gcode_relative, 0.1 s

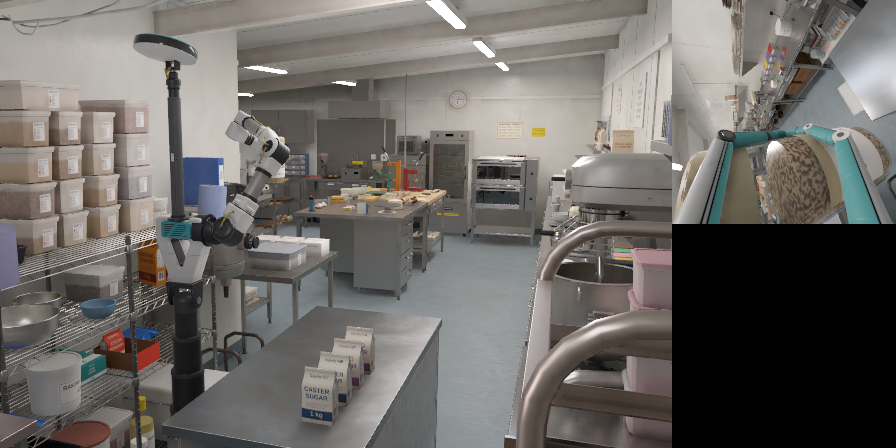R 583 -224 1017, 69 -57 -45, 2 63 -77, 28, tips 0 -1 193, 6 4 194, -46 26 194. Base. Camera -2228 -1487 1199, 93 33 -16, 34 -94 0

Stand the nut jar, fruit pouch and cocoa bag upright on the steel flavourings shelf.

G91 G1 X0.0 Y0.0 Z0.0 A0.0 B0.0 C0.0 S13.5
M100 (base) 27.5 -4.8 0.0
